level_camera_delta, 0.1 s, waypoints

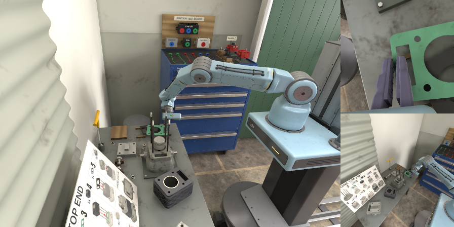R 13 650 928, 2 68 -73, -100 1 -2, 6. Camera 691, 2 51 86, 100 -5 0

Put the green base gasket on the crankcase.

R501456500500511500494
